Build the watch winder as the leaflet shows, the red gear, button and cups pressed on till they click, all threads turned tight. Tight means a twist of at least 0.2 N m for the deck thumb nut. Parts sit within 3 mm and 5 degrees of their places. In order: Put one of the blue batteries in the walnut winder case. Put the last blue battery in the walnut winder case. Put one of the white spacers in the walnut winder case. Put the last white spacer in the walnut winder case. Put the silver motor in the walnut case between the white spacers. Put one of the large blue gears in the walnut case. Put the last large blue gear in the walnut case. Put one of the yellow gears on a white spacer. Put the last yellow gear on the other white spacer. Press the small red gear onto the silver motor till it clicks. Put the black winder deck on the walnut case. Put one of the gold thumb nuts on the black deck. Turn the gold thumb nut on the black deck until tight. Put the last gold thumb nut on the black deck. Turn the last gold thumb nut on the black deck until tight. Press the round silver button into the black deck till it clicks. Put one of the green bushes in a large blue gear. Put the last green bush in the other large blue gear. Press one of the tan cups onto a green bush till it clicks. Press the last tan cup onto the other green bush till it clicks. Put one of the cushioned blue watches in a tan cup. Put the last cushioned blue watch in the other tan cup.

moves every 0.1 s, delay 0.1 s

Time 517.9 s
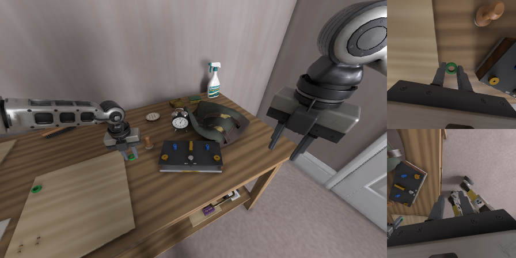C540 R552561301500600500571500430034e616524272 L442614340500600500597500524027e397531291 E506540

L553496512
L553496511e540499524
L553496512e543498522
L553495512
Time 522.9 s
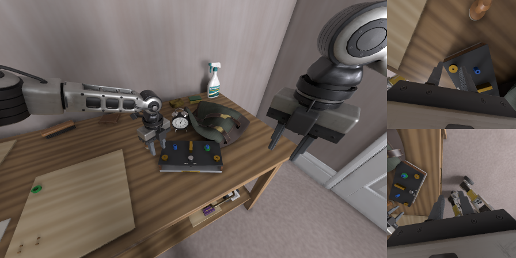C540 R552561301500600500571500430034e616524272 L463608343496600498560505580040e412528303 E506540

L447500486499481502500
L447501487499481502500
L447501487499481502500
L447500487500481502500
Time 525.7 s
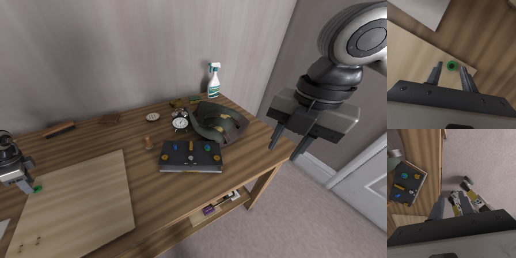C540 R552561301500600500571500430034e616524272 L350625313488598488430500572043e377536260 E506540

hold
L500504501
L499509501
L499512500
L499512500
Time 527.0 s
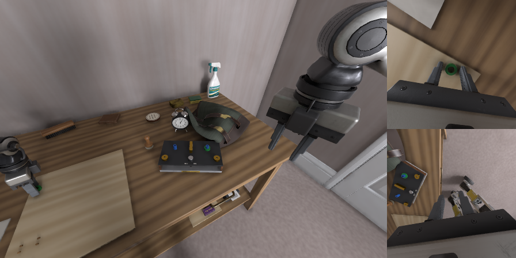C540 R552561301500600500571500430034e616524272 L349632314488598488430500572027e378538264 E506540

hold
hold
L500500500500500500495
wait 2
L503493501
L509487503
L524485508
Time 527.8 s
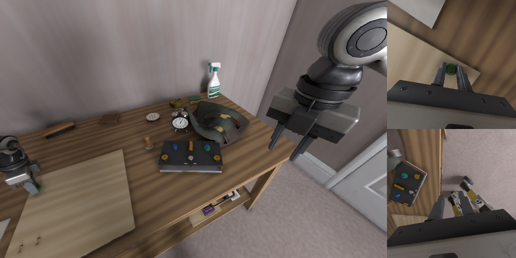C540 R552561301500600500571500430034e616524272 L350630314488598488430500572025e378538263 E506540

L539487512
L547489516
L550491517
L551493517500500500500
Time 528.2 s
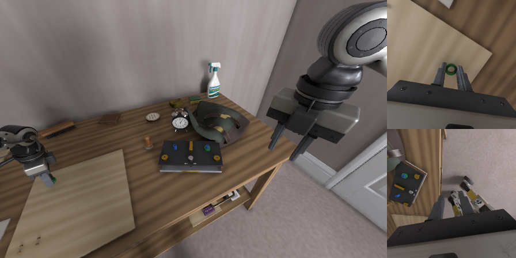C540 R552561301500600500571500430034e616524272 L367624319487598488430500572025e377536262 E506540

L551493517e507495519
L551493517e510494522
L551492517
L550493517
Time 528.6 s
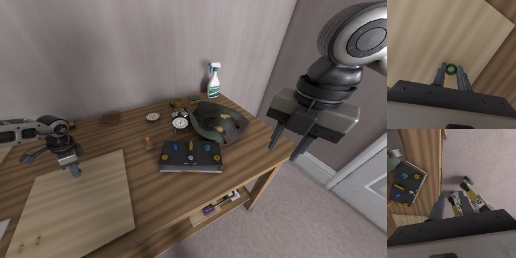C540 R552561301500600500571500430034e616524272 L389621327487598488430500572025e381534270 E506540

L550493516
L551493516
L551492517
Re500501500 L550493517e524495529
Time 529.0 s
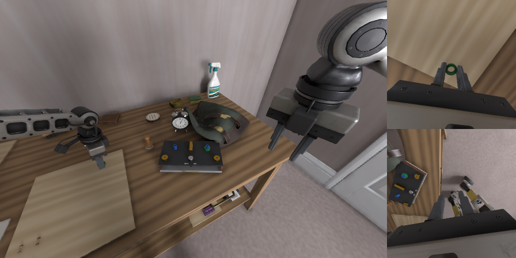C540 R552561301500600500571500430034e616524272 L411618334487598488430500572025e387533281 E506540

L550493517
L550492517
L551493516
L551493517
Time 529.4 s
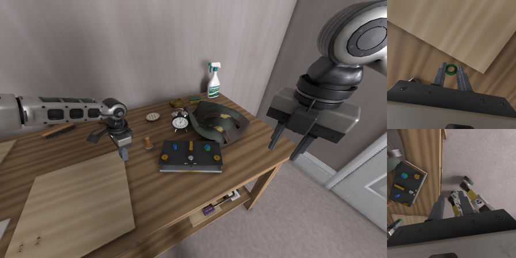C540 R552561301500600500571500430034e616524272 L432615341487598488430500572025e399532293 E506540

L551493517
L550492517
L550493517
L550493516
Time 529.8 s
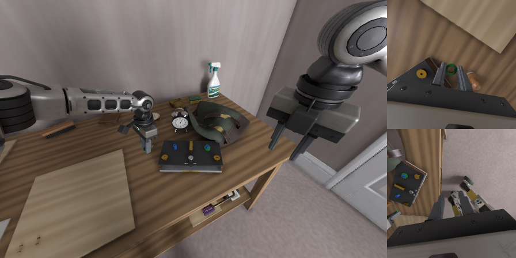C540 R552561301500600500571500430034e616524272 L454611349487598487430500572025e414532304 E506540

L550493516
L549495516
L545498515
L527504509
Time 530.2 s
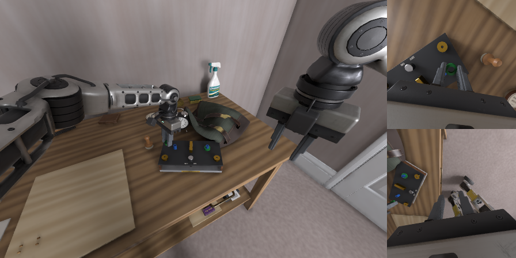C540 R552561301500600500571500430034e616524272 L476609355487598487430500572025e434534310 E506540

L509509504
L500509501
L499506500
L500503500
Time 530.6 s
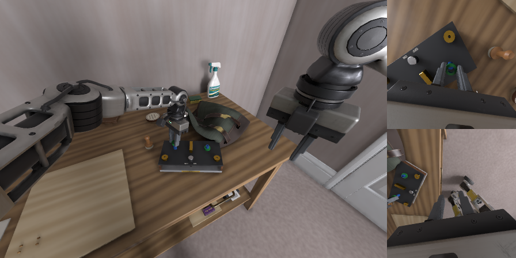C540 R552561301500600500571500430034e616524272 L480612357488598488430500572025e442537311 E506540

L499502500
hold
hold
L500500500
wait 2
L500503500
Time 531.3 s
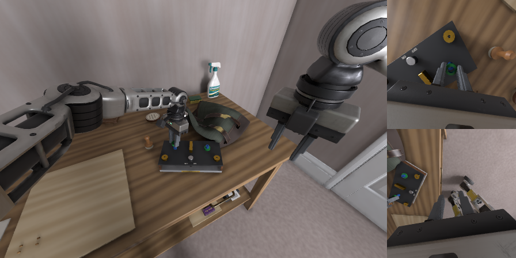C540 R552561301500600500571500430034e616524272 L480613357488598488430500572025e442538311 E506540

L501506499
L500508499
L500507500
L500505500
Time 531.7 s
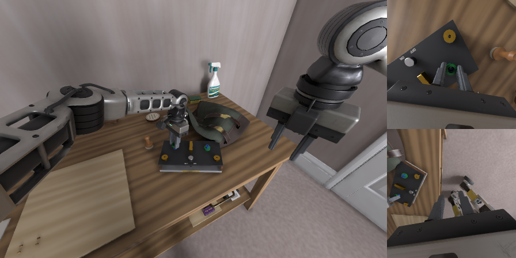C540 R552561301500600500571500430034e616524272 L480615357487598488430500572025e443539311 E506540

hold
hold
hold
L500503501
L500506501
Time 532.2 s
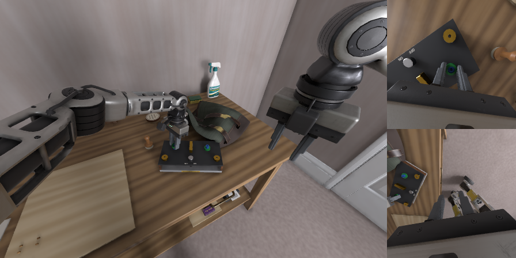C540 R552561301500600500571500430034e616524272 L480616357488598488430500572025e443540311 E506540

L500509500
L500508499500500500511
L500505499
L500502500
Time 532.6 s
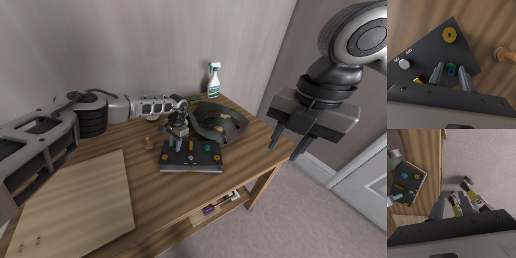C540 R552561301500600500571500430034e616524272 L480619357488598488430500572036e444542311 E506540

hold
L500499500
L500493500
L499484499500502500504e495487501
L497476490500511499500e482478500
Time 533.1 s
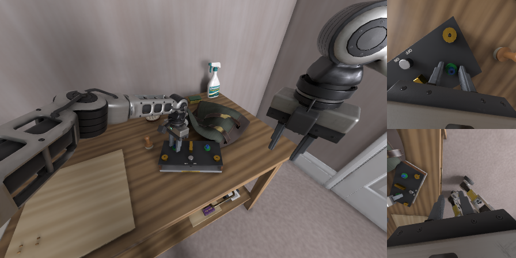C540 R552561301500600500571500430034e616524272 L480618357488598488430500572036e444541311 E506540

L495471480500521498507
L493468473499528497500
L493465470499531496506
L493464468499533496500
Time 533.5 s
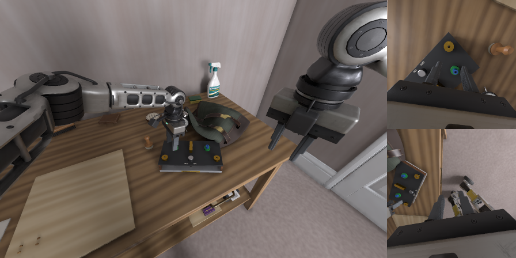C540 R552561301500600500571500430034e616524272 L478607350487599491452502588045e433531310 E506540

L492463468499533496505
L492464468499533496500
L493464469499533496506
L493464469499534497500
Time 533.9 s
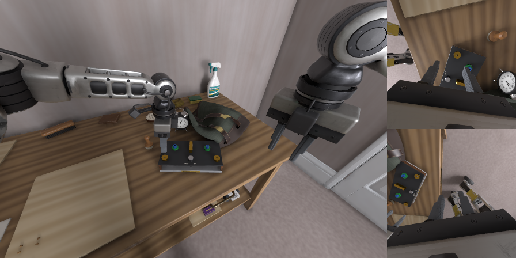C540 R552561301500600500571500430034e616524272 L475591336490599496498503600056e418522305 E506540

L493463468499534497505
L493464468499533496500e477484482
L493464468499533496505
L494465469499532497500
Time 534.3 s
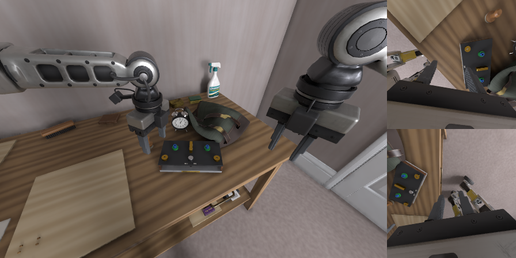C540 R552561301500600500571500430034e616524272 L472576322495600500546503589067e408515297 E506540

L494468471499530497500
L495476479499523498500
L497484487499515499500
L499492493499507499500
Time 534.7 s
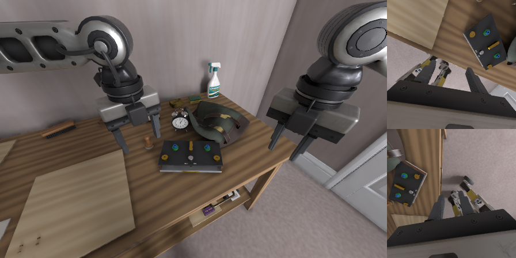C540 R552561301500600500571500430034e616524272 L470563311499600501579500561072e401512291 E506540

L500497497499502500503
L500499499500500500500
hold
hold
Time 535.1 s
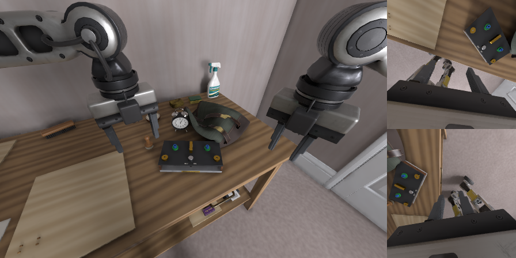C540 R552561301500600500571500430034e616524272 L469561309500600500583500556075e400512290 E506540

hold
B500500502
B500500507
B500500512
B500500516
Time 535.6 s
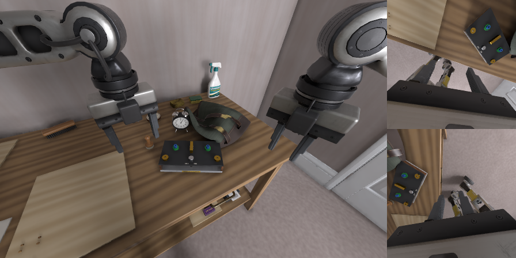C540 R552561301500600500571500430034e615524272 L469561309500600500583500556075e400512290 E506540

B500500521
B500500526
B500500530
B500500535
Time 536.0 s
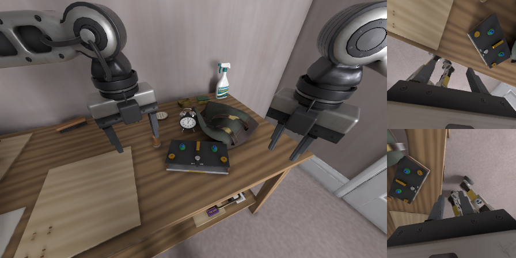C540 R552561301500600500571500430034e615524272 L469561309500600500583500556075e400512290 E506540

B500500539
R499500500500499500500 L499500500 B500500543
B500500547
B500500552
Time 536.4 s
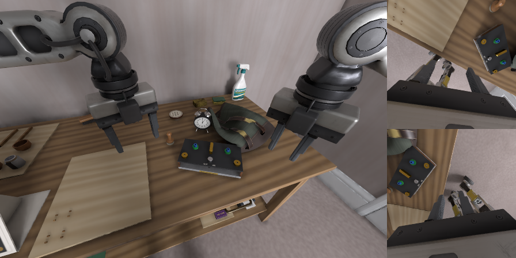C540 R552561301500600500571500430034e615524272 L469561309500600500583500556075e400512290 E506540

B500500556
B500500559
B500500562
B500500566
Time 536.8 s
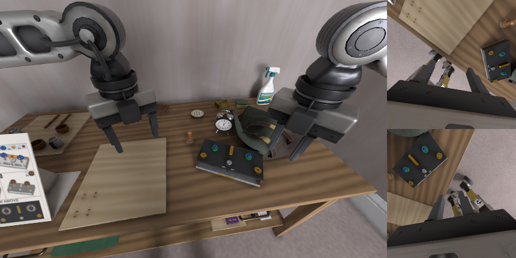C540 R552561301500600500572500430034e615524272 L469561309500600500583500556075e400512290 E506540

R500500501 B500500569
B500500572
B500500574
B500500577
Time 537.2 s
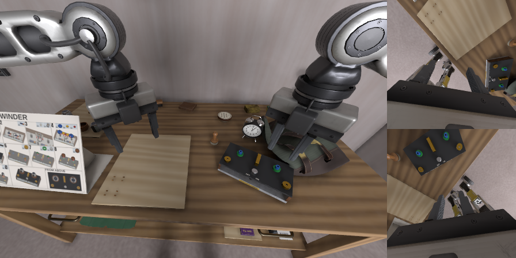C540 R552561301500600500572500430034e615524272 L469561309500600500583500556075e400512290 E506540

B500500579
L499500500 B500500581
B500500583
B500500585
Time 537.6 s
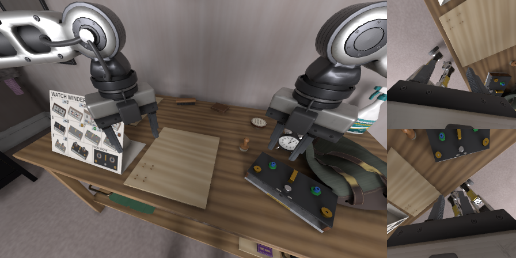C540 R552561301500600500572500430034e615524272 L469561309500600500583500556075e399512290 E506540

B500500586
B500500586
B500500587
B500500587
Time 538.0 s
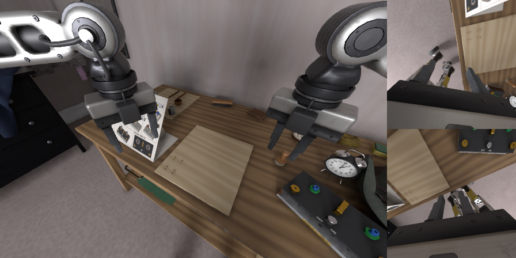C540 R552561301500600500572500430034e615524272 L469561309500600500583500556075e399512290 E506540

B500500588
B500500588
B500500587
B500500586
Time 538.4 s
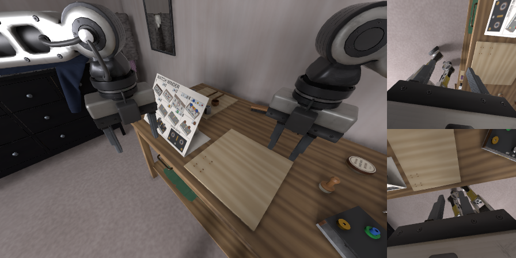C540 R552561301500600500572500430034e615524272 L469561309500600500583500556075e399512290 E506540

B500500586
B500500585
B500500583
B500500581
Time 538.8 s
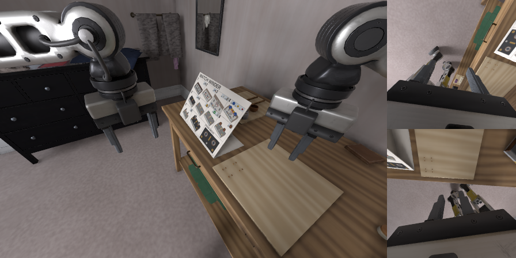C540 R552561301500600500572500430034e615524272 L469561309500600500583500556075e399512290 E506540

B500500580
B500500578
B500500575
B500500572
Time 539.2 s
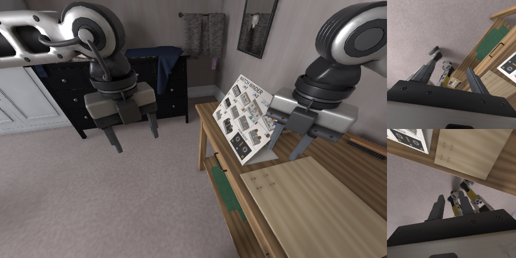C540 R552561301500600500572500430034e615524272 L469561309500600500583500556075e399512290 E506540

B500500569
B500500566
B500500563
L501500500 B500500560
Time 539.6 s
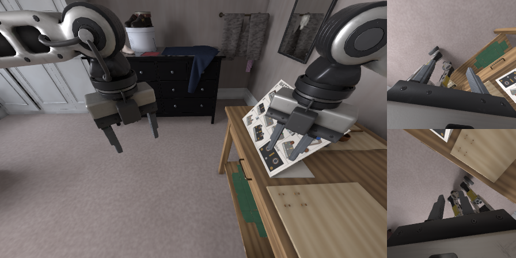C540 R552561301500600500572500430034e615524272 L469561309500600500583500556075e399512290 E506540

B500500557
B500500553
B500500548
R500500499 B500500544
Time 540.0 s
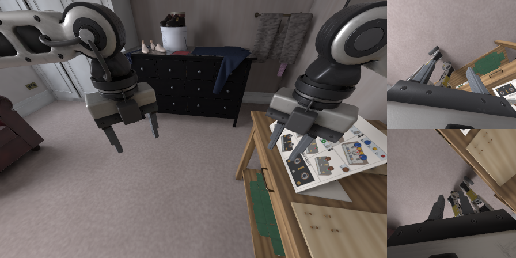C540 R552561301500600500572500430034e615524272 L469561309500600500583500556075e400512290 E506540

B500500540
B500500536
B500500531
B500500527
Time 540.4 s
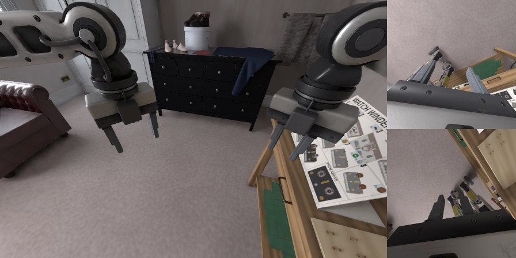C540 R552561301500600500572500430034e615524272 L469561309500600500583500556075e400512290 E506540

R501500500 B500500522
B500500517
L501500500 B500500512
B500500508
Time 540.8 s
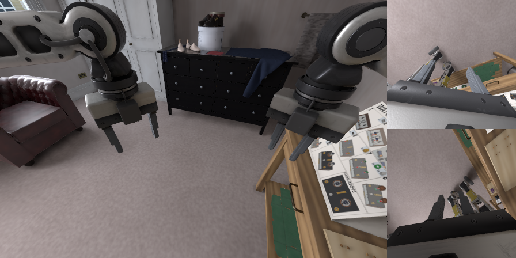C540 R552561301500600500572500430034e616524272 L469561309500600500583500556075e400512290 E506540

B501500503
B506500499
B517500494
B529500490
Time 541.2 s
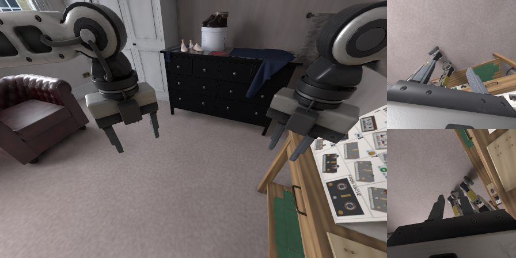C540 R552561301500600500572500430034e616524273 L469561309500600501583500556075e400512291 E506540

B541500487
B550499484
B557499481
B562499480
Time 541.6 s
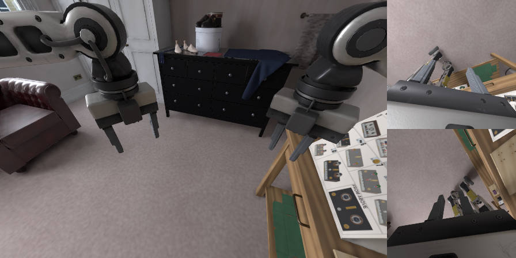C540 R552561301500600500572500430034e616524272 L469561309500600501583500556075e400512290 E506540

B565499479
R500500500500501500500 B566499478
B564499479
L501500500 B559499481
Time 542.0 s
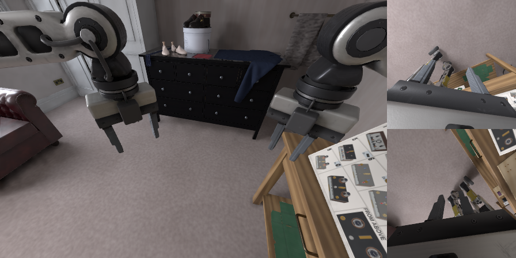C540 R552561301500600500571500430034e616524272 L469561309500600500583500556075e400512290 E506540

B553499483
B544499485
B534499488
B523499492
